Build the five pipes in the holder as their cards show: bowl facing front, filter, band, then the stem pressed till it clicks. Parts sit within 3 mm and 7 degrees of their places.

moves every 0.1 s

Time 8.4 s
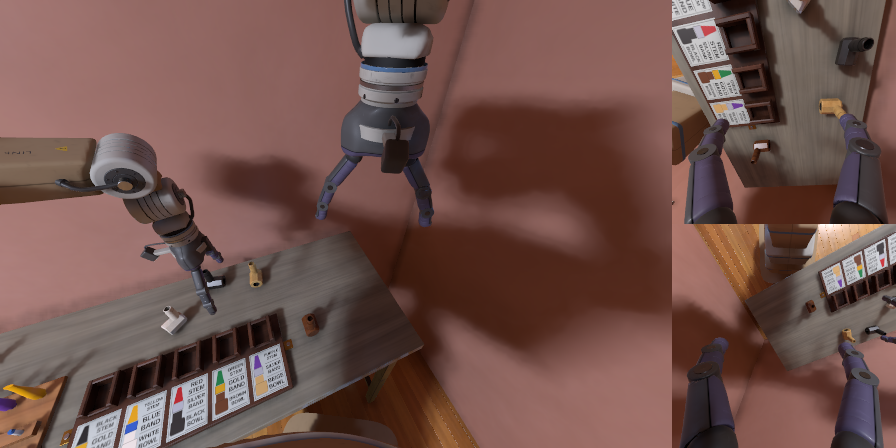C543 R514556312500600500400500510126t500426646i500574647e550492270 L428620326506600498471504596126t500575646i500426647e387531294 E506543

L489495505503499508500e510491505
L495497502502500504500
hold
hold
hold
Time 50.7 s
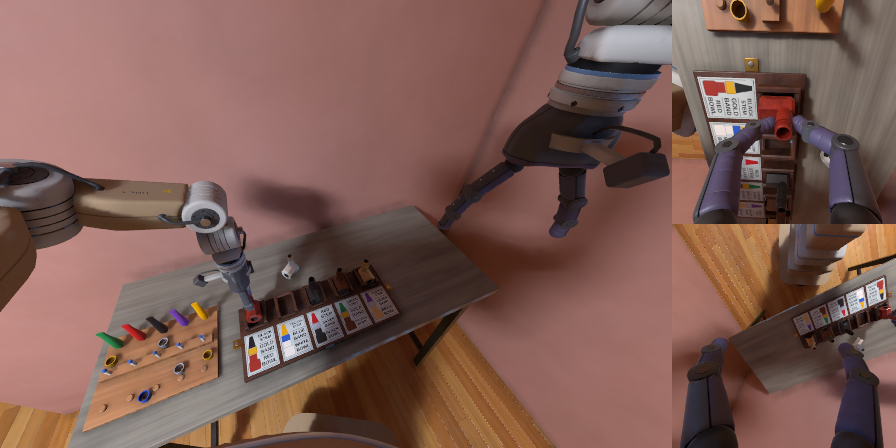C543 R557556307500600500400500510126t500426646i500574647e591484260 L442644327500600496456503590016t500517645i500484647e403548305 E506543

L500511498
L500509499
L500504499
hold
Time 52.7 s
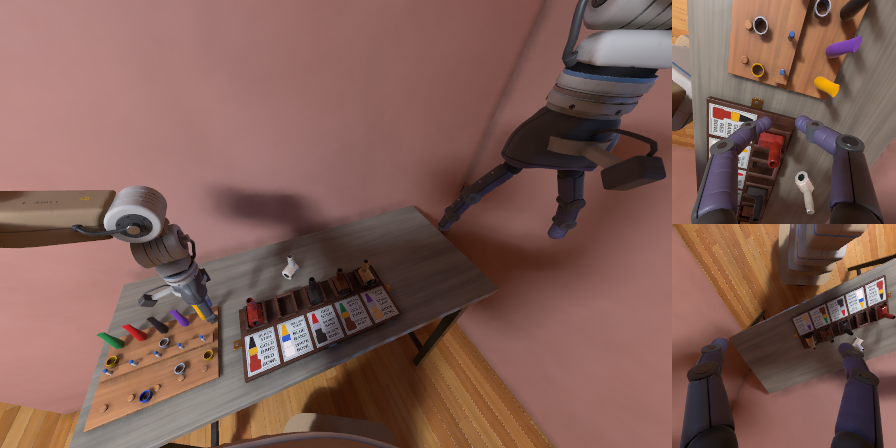C543 R557557307500600500400500510126t500426646i500574647e591484261 L422639317500600498436502577027t500522646i500479647e381545290 E506543

L454508476500489500500
L455507477501489500500
L454507476501489501500
L455507476500489501500
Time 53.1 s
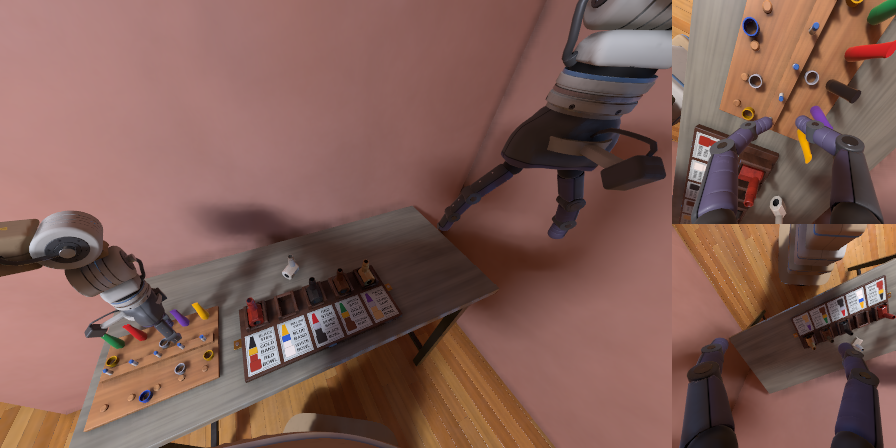C543 R557557307500600500400500510126t500426646i500574647e591484261 L402643307501600499424501565027t500522646i500479647e367547272 E506543

L454507476500489501500
L454507476501489501500
L454507476501489501500
L457506477500489500500
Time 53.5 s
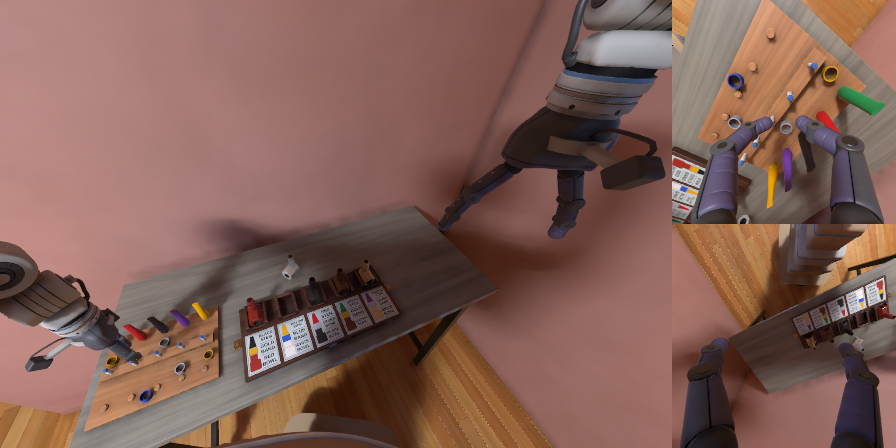C543 R557557308500600500400500510126t500426646i500574647e592484261 L381647297500600500414500551027t500522646i500479647e361548254 E506543

L462506480500490500500e496503473
L472504485501493501500e497503482
L483501491501496501500e500502489
L493499495
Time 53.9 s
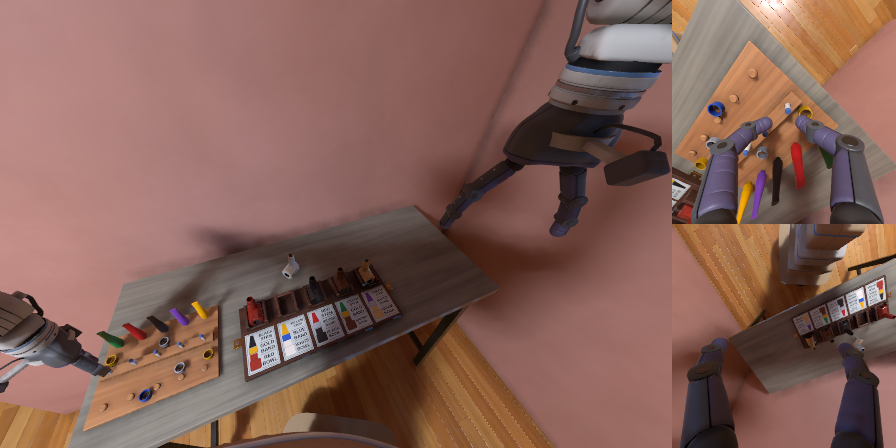C543 R558556308500600500400500510126t500426646i500574647e591484261 L366649289501600500408500539027t500522646i500479647e359548245 E506543

hold
hold
hold
hold
hold
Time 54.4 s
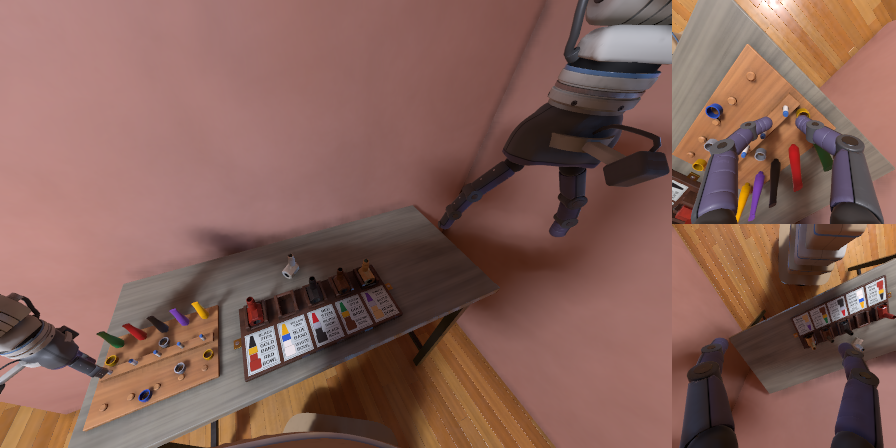C543 R557556308500600500400500510126t500426646i500574647e591484261 L365649289500600500408500539027t500522646i500479647e359548244 E506543

hold
L502498499
hold
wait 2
L500504500t500496501i500505500
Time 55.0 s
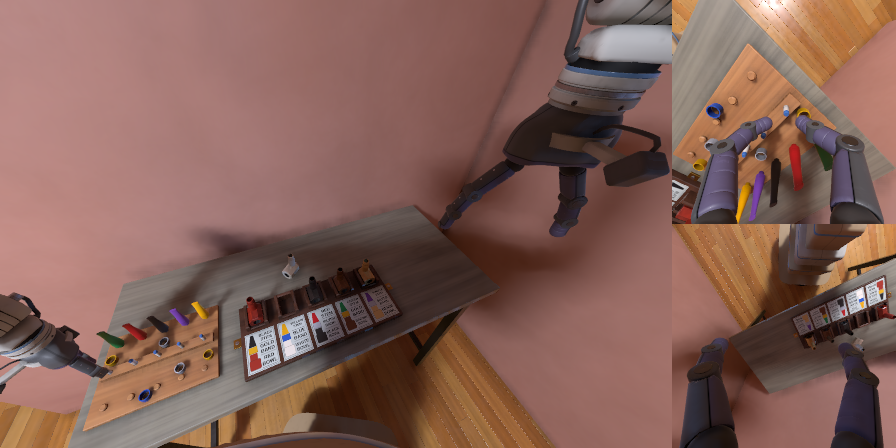C543 R557556308500600500400500510126t500426646i500574647e591484261 L365649289500600500408500539027t500522646i500479647e359548244 E506543

L499510500
L499512500t500495500i500505500
L499511499t500494500i500505500
L500508499t500494500i500505500
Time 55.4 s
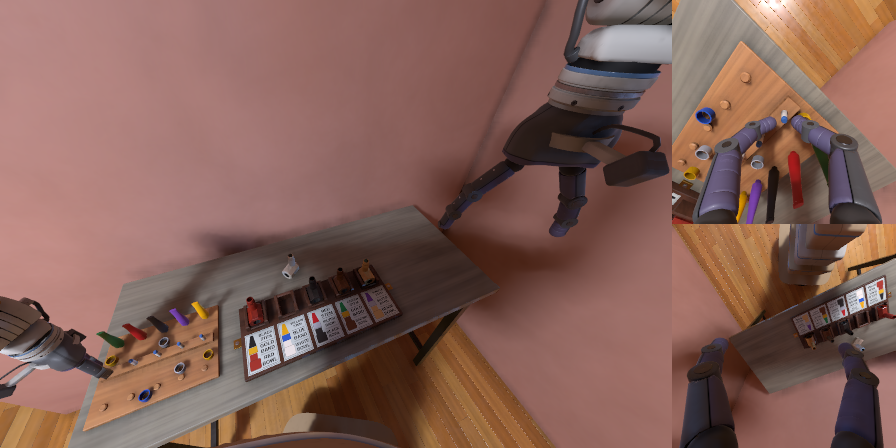C543 R557556308500600500400500510126t500426646i500574647e591484261 L365654289500600500408500539017t500517646i500484647e360549248 E506543

L501504499t500495500i500505500
L502501499t500494500i500506500
L501499499t500494500i500506500
L501498499500501500500t500498499i500503499
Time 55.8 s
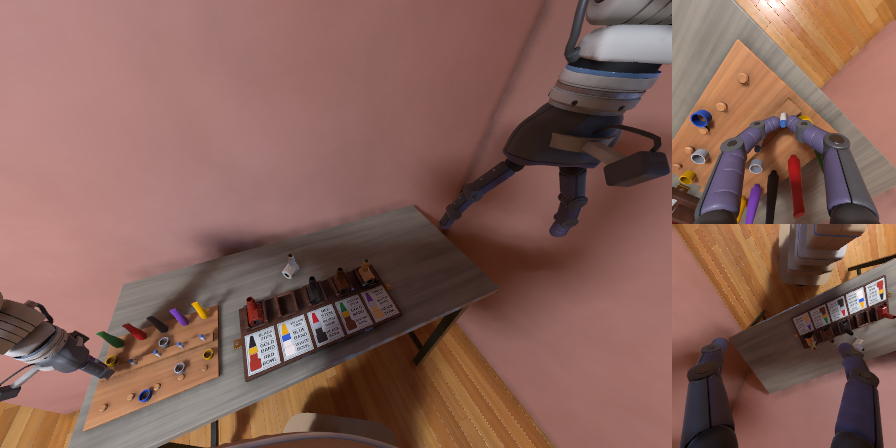C543 R558556308500600500400500510126t500426646i500574647e591484261 L365656289500600500408500539005t500510647i500488648e360549249 E506543

Lt500496497i500508496
L501494499t500493496i500513494
L501488498t500491496i500513494
L501483499i500513494
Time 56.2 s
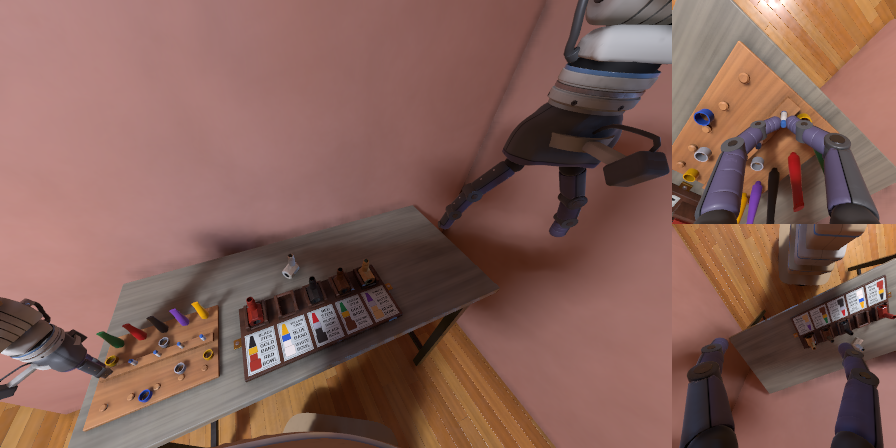C543 R557556308500600500400500510126t500426646i500574647e591484261 L365654289500600500408500540004t500510646i500490647e360549247 E506543

L502481500
L511480504
L521481508
L533485515
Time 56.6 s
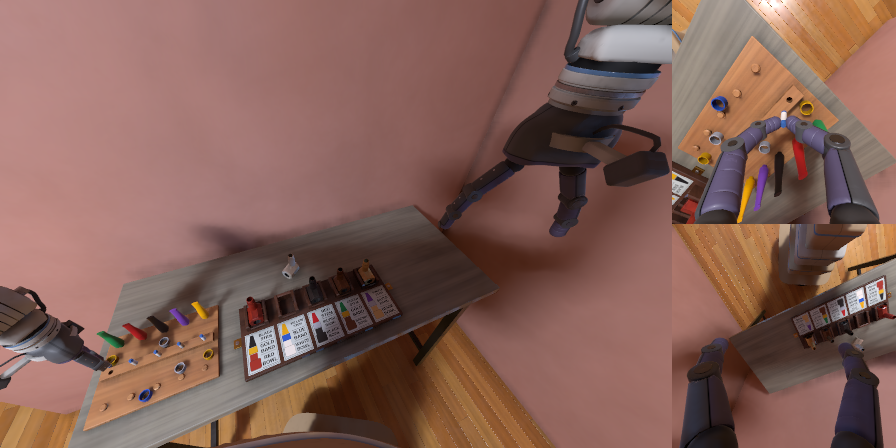C543 R558556308500600500400500510126t500426646i500574647e591484261 L369646291500600500408500540003t500509646i500490647e360548246 E506543

L542489519
L546490521
L547490521
L547490520
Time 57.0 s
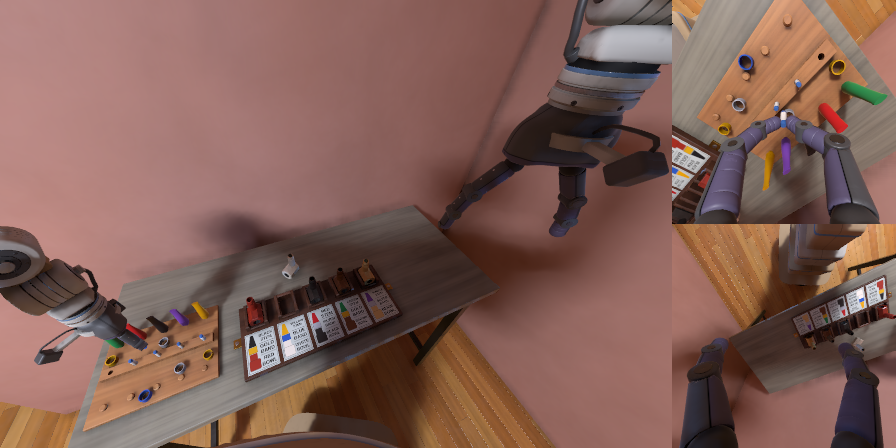C543 R557556308500600500400500510126t500426646i500574647e591484261 L388642301500600500408500540003t500509646i500490647e363547261 E506543

L547490520e518495544
L547490520e522493544
L546490521e526495544
L546490521500499500500e529495542
